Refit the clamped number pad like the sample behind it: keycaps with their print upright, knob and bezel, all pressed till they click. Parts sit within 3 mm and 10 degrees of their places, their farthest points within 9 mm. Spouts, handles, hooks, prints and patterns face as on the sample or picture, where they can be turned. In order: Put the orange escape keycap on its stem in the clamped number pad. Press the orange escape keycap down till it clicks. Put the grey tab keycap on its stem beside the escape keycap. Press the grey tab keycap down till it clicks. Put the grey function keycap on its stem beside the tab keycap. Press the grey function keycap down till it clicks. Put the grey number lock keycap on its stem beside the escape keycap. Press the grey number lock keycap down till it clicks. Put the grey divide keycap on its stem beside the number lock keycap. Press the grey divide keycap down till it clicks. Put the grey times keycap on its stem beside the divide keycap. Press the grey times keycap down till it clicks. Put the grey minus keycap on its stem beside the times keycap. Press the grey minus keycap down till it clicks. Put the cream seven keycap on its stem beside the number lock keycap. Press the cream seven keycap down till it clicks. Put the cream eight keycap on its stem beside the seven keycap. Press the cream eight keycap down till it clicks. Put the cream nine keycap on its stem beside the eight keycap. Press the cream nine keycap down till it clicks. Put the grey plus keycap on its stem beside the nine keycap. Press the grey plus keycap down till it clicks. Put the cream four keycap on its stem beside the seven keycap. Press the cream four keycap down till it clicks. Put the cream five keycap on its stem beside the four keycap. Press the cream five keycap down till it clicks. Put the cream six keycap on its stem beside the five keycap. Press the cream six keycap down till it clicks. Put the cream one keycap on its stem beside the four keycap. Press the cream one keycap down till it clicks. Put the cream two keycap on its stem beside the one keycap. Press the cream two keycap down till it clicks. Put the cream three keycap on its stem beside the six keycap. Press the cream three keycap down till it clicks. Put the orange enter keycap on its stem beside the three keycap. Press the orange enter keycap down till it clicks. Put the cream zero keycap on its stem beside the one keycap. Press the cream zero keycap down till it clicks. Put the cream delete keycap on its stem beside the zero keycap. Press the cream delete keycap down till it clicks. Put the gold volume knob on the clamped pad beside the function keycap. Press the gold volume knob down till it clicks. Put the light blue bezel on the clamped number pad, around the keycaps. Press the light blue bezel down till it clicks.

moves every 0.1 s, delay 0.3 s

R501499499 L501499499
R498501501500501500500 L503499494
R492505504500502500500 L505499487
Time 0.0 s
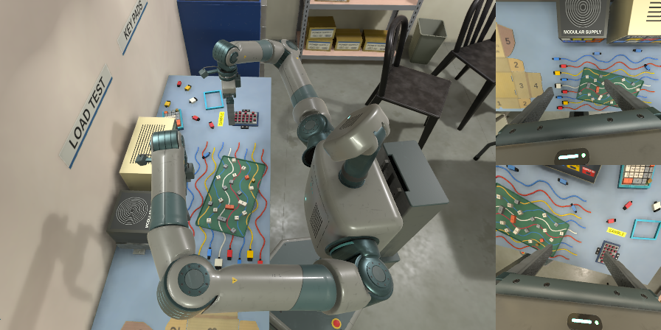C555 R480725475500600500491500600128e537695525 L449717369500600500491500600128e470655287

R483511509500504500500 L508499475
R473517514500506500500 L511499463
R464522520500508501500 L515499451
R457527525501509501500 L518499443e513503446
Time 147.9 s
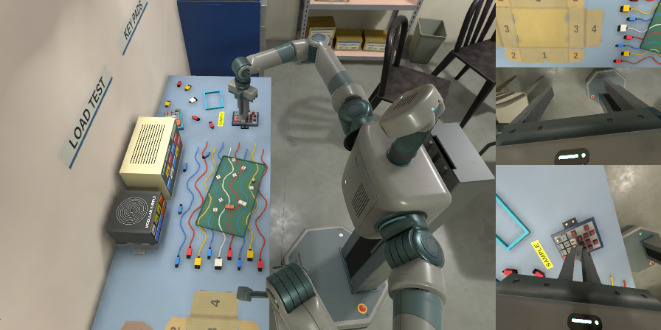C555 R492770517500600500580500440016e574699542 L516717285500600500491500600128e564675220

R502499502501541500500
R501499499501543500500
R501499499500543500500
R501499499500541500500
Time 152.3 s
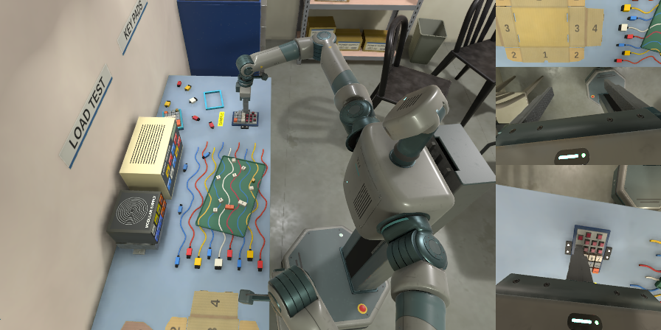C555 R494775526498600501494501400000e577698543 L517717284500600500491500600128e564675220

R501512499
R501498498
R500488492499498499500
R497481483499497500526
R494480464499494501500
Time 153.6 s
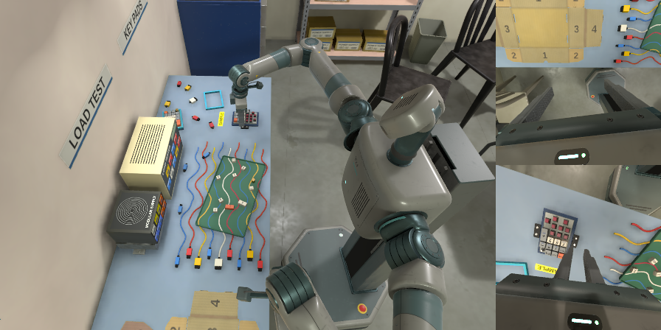C555 R488770496500600500511500401026e559706538 L516717285500600500491500600128e564675220

R486499430500490500500
R485499430500490500500
R486499430500490500500
R486499430499489500500
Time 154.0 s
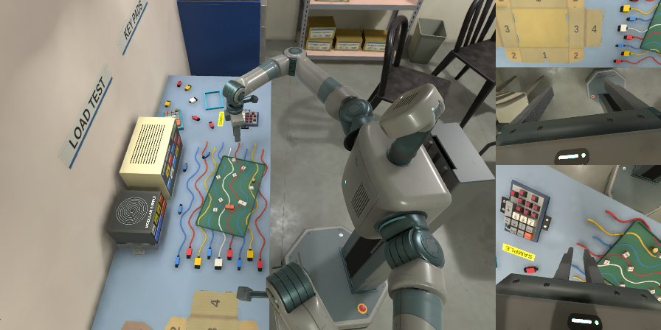C555 R483770472500600500523500403026e541712530 L516717285500600500491500600128e564675220

R486499430499489500500
R486500430500489500500
R485499430500490500500e449501449
R485499430500490500500e452491449
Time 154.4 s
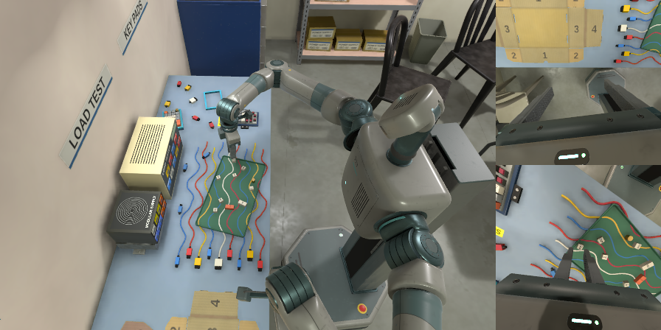C555 R478770448500600500535500406026e523718516 L516717285500600500491500600128e564675220

R485499431499490501500
R487500434499489501500
R488503440499489501500
R491508454500490500500
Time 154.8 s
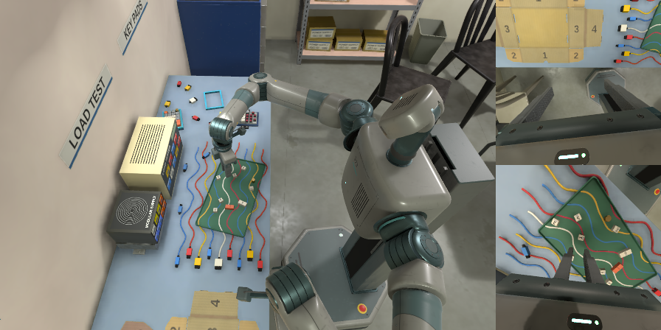C555 R473770425501600501546500411026e506717498 L516717284500600500491500600128e564675220

R494513469500490500500
R497511484
R500507494499496501500
hold
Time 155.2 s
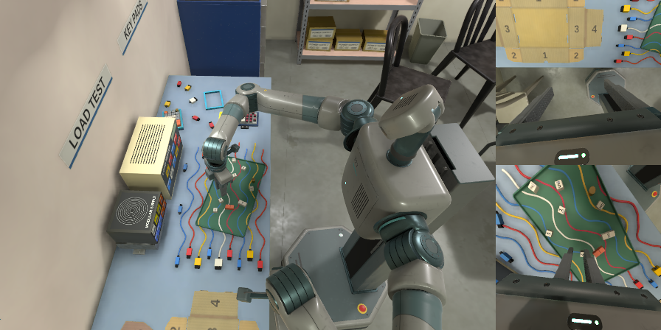C555 R470771407500600500555500417026e499718485 L516717284500600500491500600128e564675220

hold
hold
hold
hold
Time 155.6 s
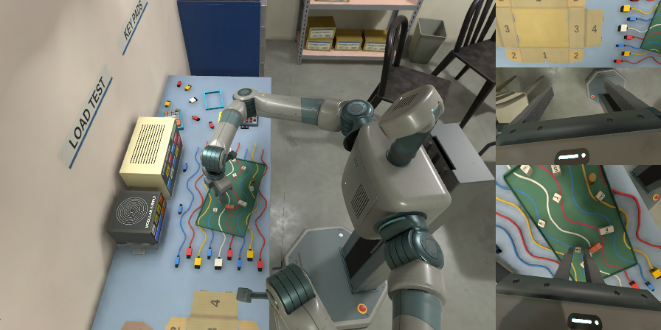C555 R469774403500600500560500420026e497720482 L516717284500600500491500600128e564675220

hold
R501499502
hold
R500499502
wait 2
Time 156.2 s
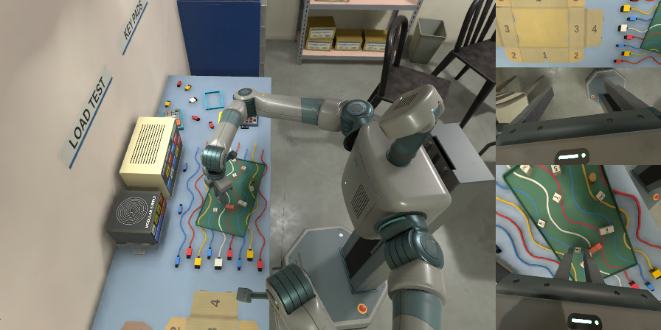C555 R469774403500600500560500420026e497720482 L516717284500600500491500600128e564675220

R501500501
hold
hold
R501499501
hold
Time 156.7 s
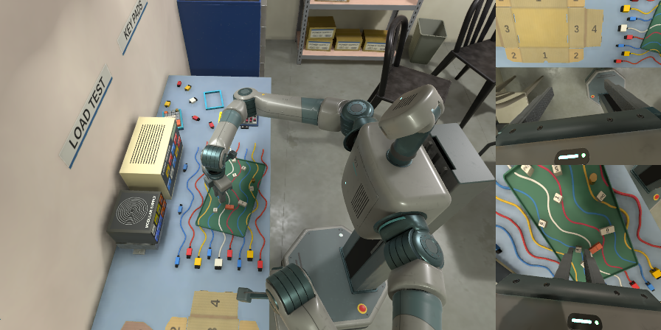C555 R469774403500600500560500420026e497720482 L516717284500600500491500600128e564675220

hold
R501506501
R502512501500501500500
R502516501
R502513501
R501509501
R501504501
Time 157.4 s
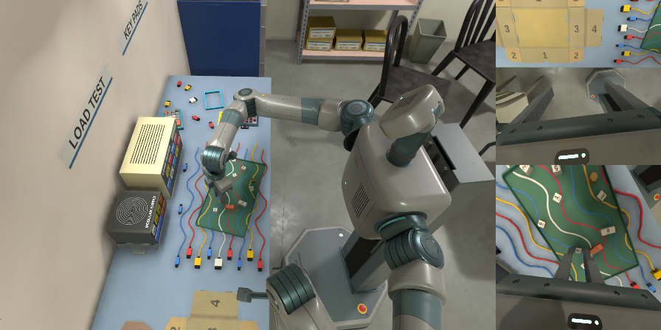C555 R469777403500600500560500420026e498721482 L516717284500600500491500600128e564675220

hold
R501499501500500500487
hold
hold
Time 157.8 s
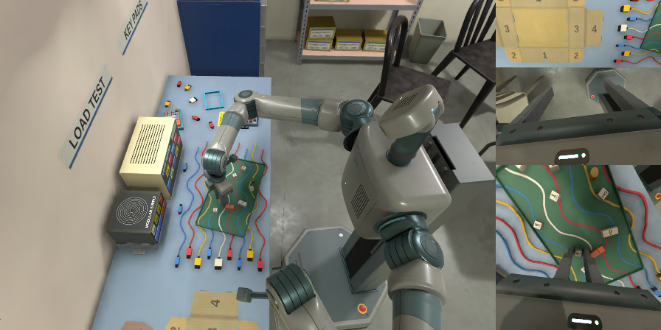C555 R469780403500600500560500420026e498723482 L516717284500600500491500600128e564675220

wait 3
R501492501500498500500
R501484503500496500500
R504475513500493500500
R508473526500490500500
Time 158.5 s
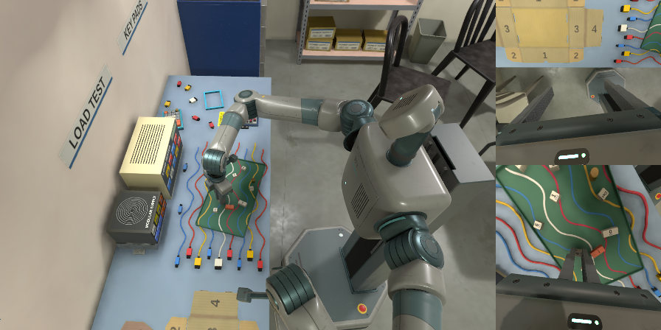C555 R469780403500600500560500420016e498723482 L516717284500600500491500600128e564675220

R512478542500488500500
R516486555500487500500
R518494563500487499500
R519498566500487499500
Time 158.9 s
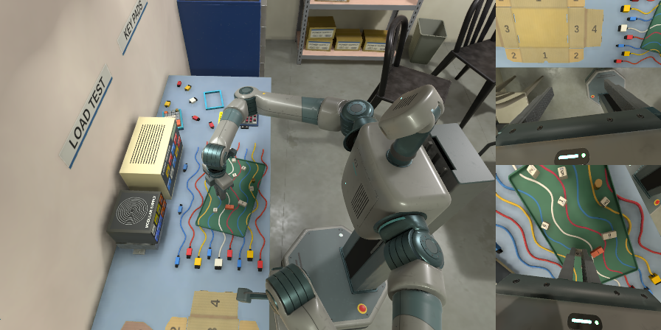C555 R470773407500600500565500424016e499719485 L516717284500600500491500600128e564675220

R519499566500487499500
R518499566500487500500
R518499566500487500500
R518500566500487500500
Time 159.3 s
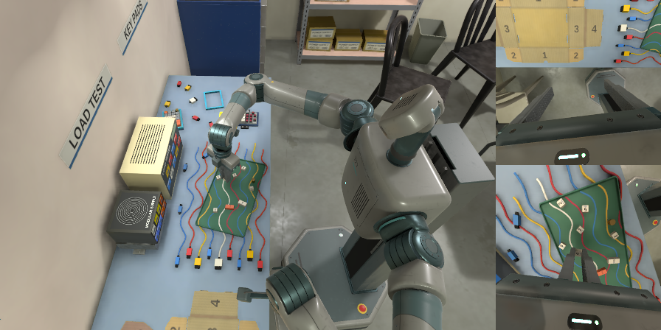C555 R475770429500600500577500436016e513715507 L516717285500600500491500600128e564675220

R519500566501487500500
R518499565501487500500e552484537
R519499565501487500500
R518499565500487500500
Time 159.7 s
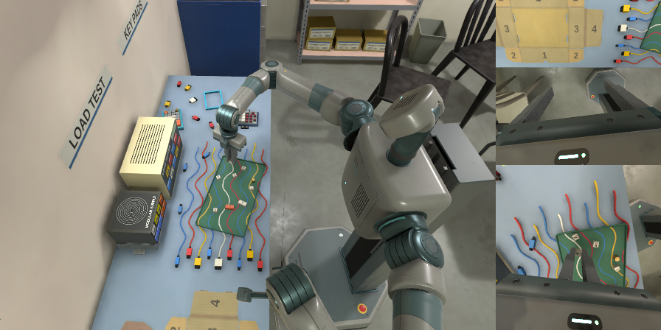C555 R480770448500600499585500447016e526713519 L516717285500600500491500600128e564675220

R519499566500487500500
R518499566500487500500
R519499566501487500500
R518499565501487500500
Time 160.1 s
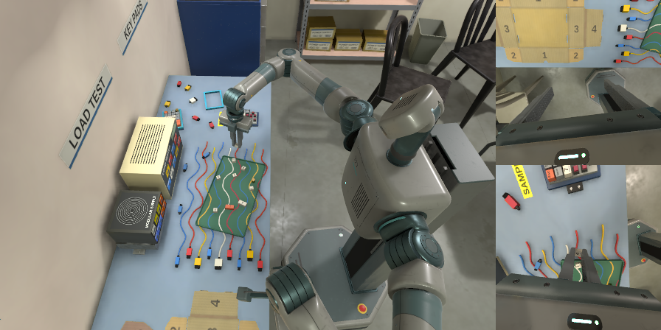C555 R486770473500600500593500463016e549707534 L516717285500600500491500600128e564675220

R518499562501487500500
R516499557500487500500
R513501546500487500500
R510503534501487500500
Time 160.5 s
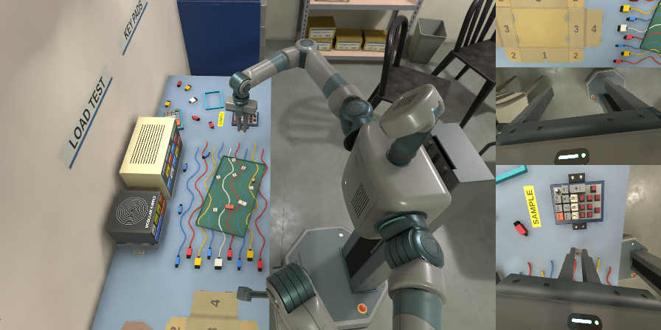C555 R492770495500600500597500477016e566702541 L516717285500600500491500600128e564675220

R506502520501491500500
R503501509
hold
hold
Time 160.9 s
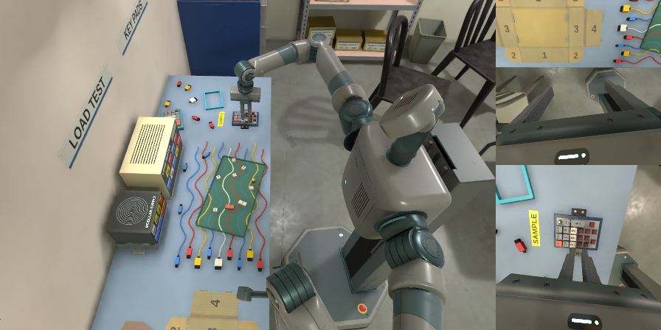C555 R496771511500600500600500492016e575699542 L516717285500600500491500600128e564675220

hold
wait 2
R501498498
hold
hold
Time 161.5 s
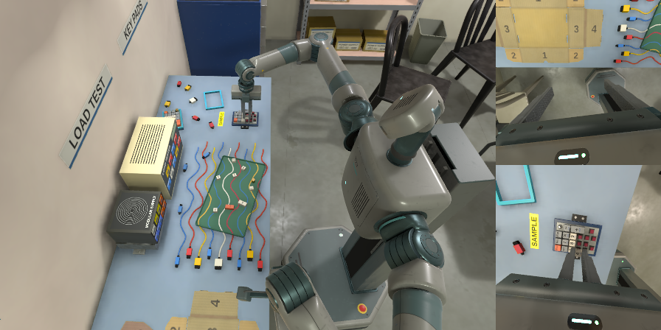C555 R496771512500600500600500494016e575699542 L516717285500600500491500600128e564675220

R501499499
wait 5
R501504499
R501508500
R501511500
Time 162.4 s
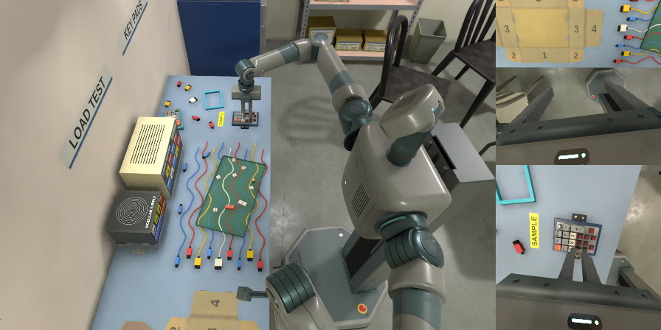C555 R496771512500600500600500494016e575699542 L516717285500600500491500600128e564675220

R501509500500499500510
R501506499500499501504
hold
hold
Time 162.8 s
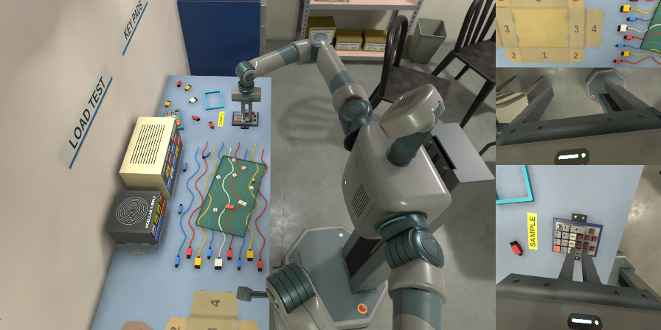C555 R496774512500600500600500494016e575699542 L516717285500600500491500600128e564675220

hold
hold
hold
R501497499
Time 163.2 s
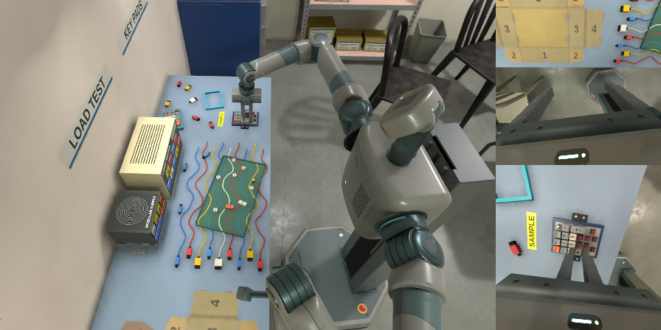C555 R496775512499600500600501495020e575699542 L516717285500600500491500600128e564675220

R501495499500500500480
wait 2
R500499500
R501500500
R502506500
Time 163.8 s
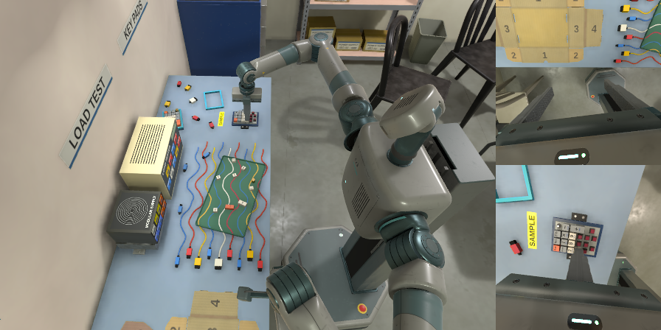C555 R496774511499600500600501495000e575699542 L516717285500600500491500600128e564675220

R502513500
R501519500
R501524500
R501525500
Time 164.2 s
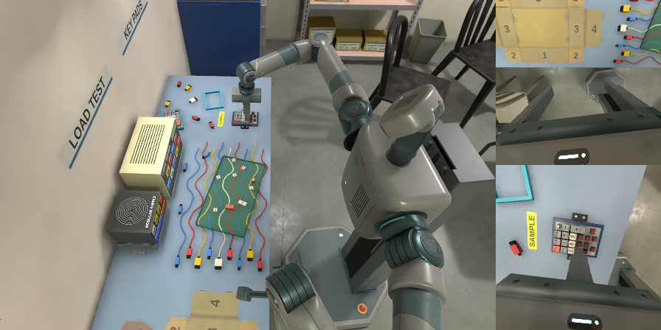C555 R496775511499600500600501495000e575699542 L516717285500600500491500600128e564675220

R501525500499500498500
hold
hold
hold
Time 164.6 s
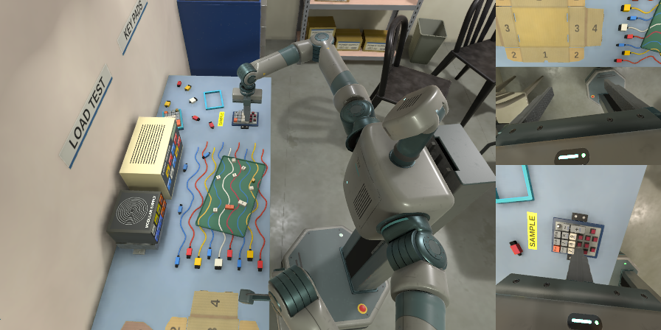C555 R496775511498600501600502495000e575699542 L517717284500600500491500600128e564675220

hold
R502511500
R501498499
R501489494499501499500
R500481486500503500526
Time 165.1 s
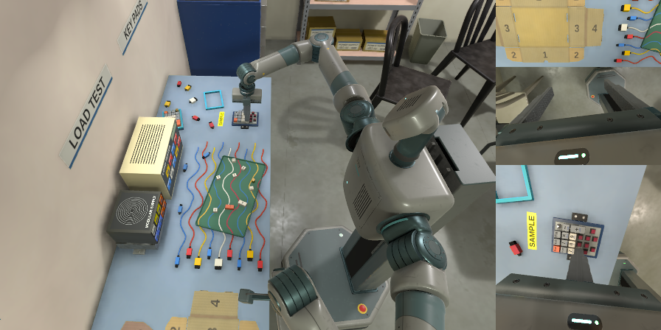C555 R496775511499600501600501495000e575699542 L517717284500600500491500600128e564675220

R500481468500506500500
R500486451500509500500
R498494439500510500500
R496498436500511500500e460511491
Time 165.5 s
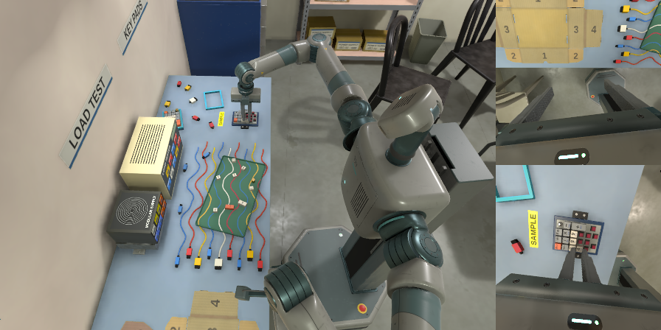C555 R495771508500600500600500492026e573699542 L516717285500600500491500600128e564675220

R496499436500511500500
R496499436499511500500
R497499435499511500500
R497500435499511500500
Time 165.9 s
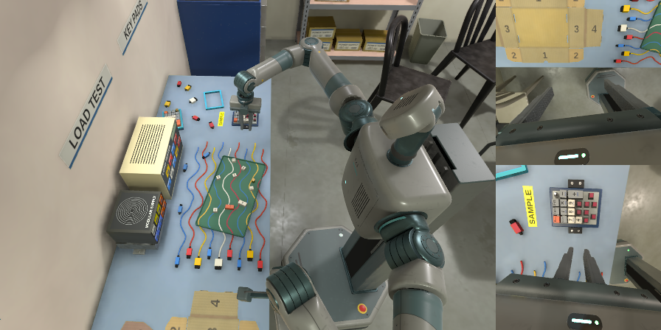C555 R495770487500600500598500479026e562703539 L516717285500600500491500600128e564675220

R497499435500511500500
R497500436500511500500
R497501438500511500500
R497504444499511500500e453512469
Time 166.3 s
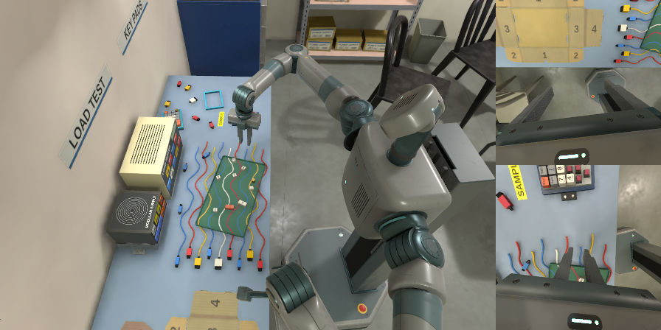C555 R494770468500600500595500469026e550707535 L516717285500600500491500600128e564675220

R498509457499511500500
R499513472499510500500
R500511486500507500500
hold
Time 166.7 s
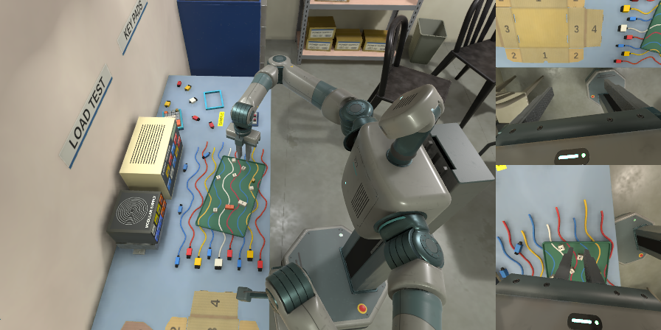C555 R492771446500600500589500455026e529713522 L516717284500600500491500600128e564675220

hold
hold
R501499500
hold
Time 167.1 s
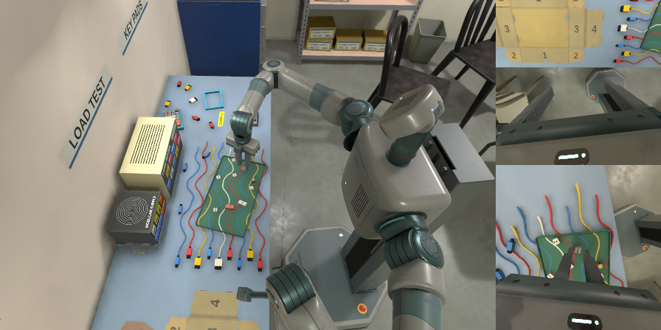C555 R492774443500600500586500450026e526715520 L516717285500600500491500600128e564675220

hold
hold
R501499501
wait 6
R500507500500502501500
R500514500499504501500
R500517501
R501514501
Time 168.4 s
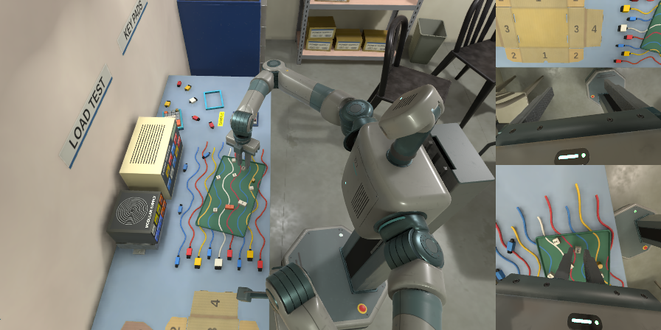C555 R492774443500600500586500450026e526715520 L516717285500600500491500600128e564675220

R501508501500501500500
hold
hold
R501500499500500500487
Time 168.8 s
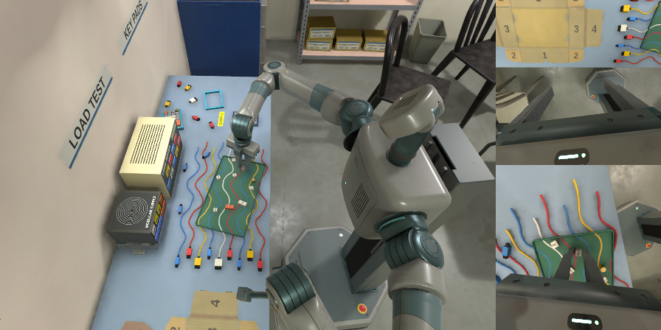C555 R492780443500600500585500447026e528717520 L516717285500600500491500600128e564675220

hold
hold
hold
hold
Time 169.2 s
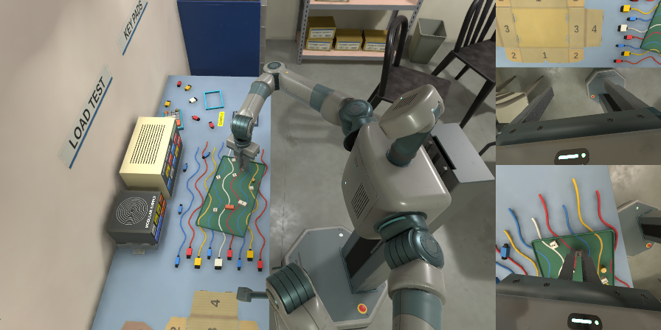C555 R492780443500600500584500446016e528717520 L516717285500600500491500600128e564675220

hold
R501492500500503500500
R501484502500506500500
R502476512500512500500
R503473525500517500500
R504478541500520500500
R505486554500521500500
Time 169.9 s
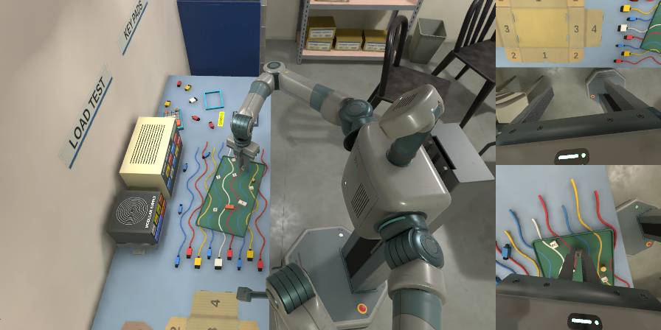C555 R492778443500600500583500444016e527717520 L516717285500600500491500600128e564675220

R505493561500521500500
R506498564500522500500
R506499565501522500500
R506500565501522500500
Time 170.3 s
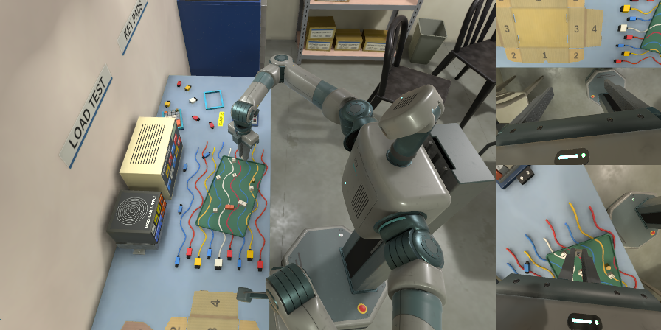C555 R493771454500600499570500428016e536712527 L516717284500600500491500600128e564675220

R505499565501521500500
R505499564500521500500
R505499564500521501500
R506499564501521501500
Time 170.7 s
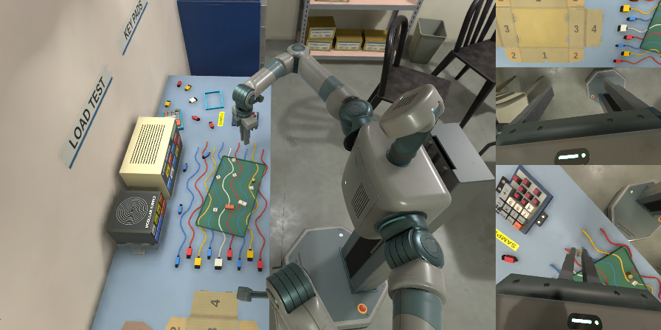C555 R494770476500600499549500413016e554707536 L516717285500600500491500600128e564675220

R506499562501521500500
R505499557501522500500
R504501546500522500500
R504503534501520500500
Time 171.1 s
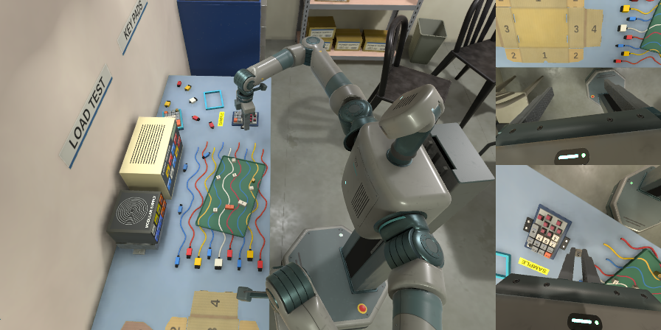C555 R495770497500600499526499403016e569701541 L516717285500600500491500600128e564675220

R503502519501514500500
hold
R501499502
hold
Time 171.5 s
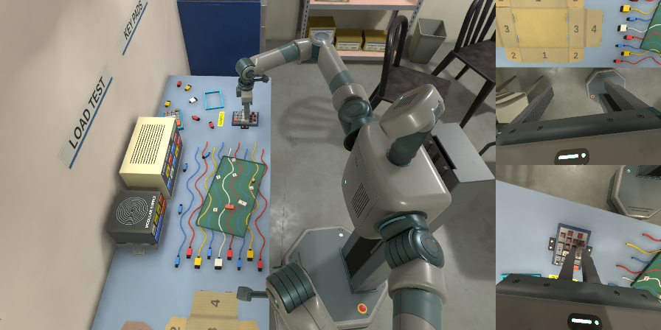C555 R496771515500600499499499400016e577698543 L516717285500600500491500600128e564675220

hold
hold
R501499499
R501499498
hold
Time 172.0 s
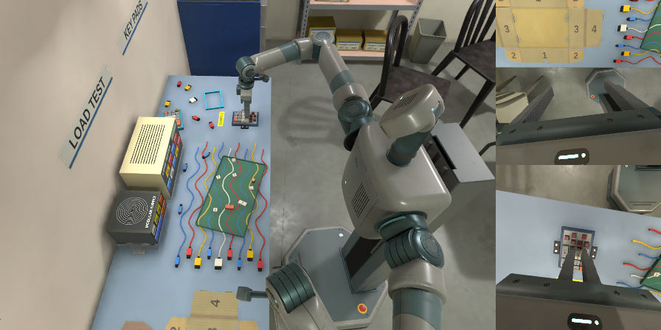C555 R496771517500600500495500400016e577698543 L516717285500600500491500600128e564675220

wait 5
R501503499
R501508499
R501510499
R501509499500501501510
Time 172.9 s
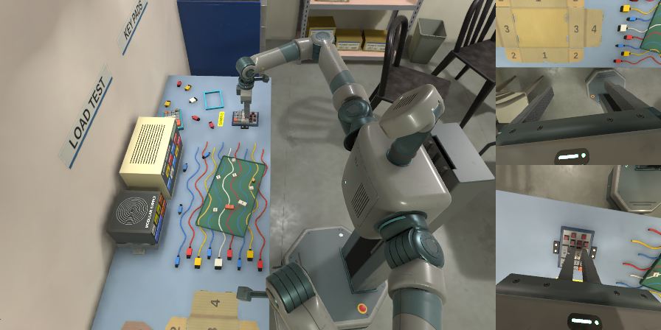C555 R496771516500600500495500400016e577698543 L516717285500600500491500600128e564675220

R501505499500501501504
hold
hold
hold
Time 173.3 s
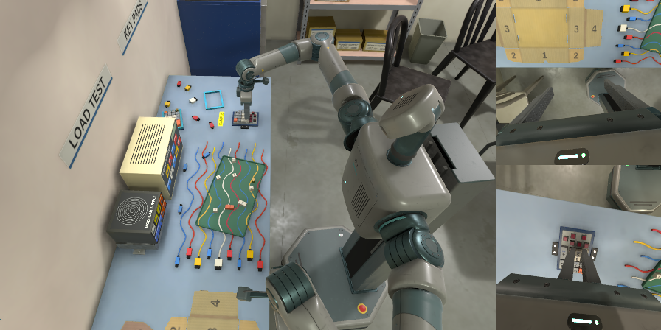C555 R496774516500600500495500400027e577698543 L516717285500600500491500600128e564675220

hold
hold
R501497500
R500496500500500500480
R500495500
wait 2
